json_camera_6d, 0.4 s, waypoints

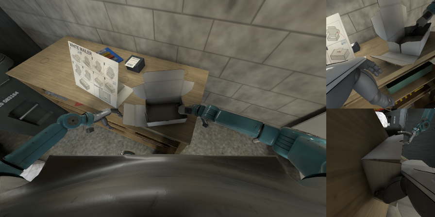R 127 -11 718, 1 -27 96, -100 2 2, 4, tips 16 40 123, 21 59 124, 5 60 124. L -282 78 652, 35 55 75, -36 82 -44, 73, tips 15 -3 125, 21 -90 126, 4 -91 126. Base. Head 0 60. Camera 640, 0 -51 -86
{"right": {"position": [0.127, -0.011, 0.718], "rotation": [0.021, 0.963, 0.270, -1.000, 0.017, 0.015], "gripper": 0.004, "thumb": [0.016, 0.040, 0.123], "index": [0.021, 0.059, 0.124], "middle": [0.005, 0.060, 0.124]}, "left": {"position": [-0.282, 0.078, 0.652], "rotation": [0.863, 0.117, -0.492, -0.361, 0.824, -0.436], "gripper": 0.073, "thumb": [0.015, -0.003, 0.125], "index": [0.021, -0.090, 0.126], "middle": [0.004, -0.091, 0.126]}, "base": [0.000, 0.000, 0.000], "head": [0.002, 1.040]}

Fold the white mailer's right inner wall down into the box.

{"right": {"position": [0.127, -0.011, 0.719], "rotation": [0.019, 0.961, 0.276, -1.000, 0.016, 0.014], "gripper": 0.003, "thumb": [0.016, 0.039, 0.123], "index": [0.021, 0.060, 0.124], "middle": [0.005, 0.061, 0.124]}, "left": {"position": [-0.236, 0.085, 0.662], "rotation": [0.864, 0.102, -0.492, -0.347, 0.830, -0.437], "gripper": 0.072, "thumb": [0.015, -0.003, 0.125], "index": [0.021, -0.090, 0.126], "middle": [0.004, -0.090, 0.126]}, "base": [0.000, 0.000, 0.000], "head": [0.002, 1.040]}
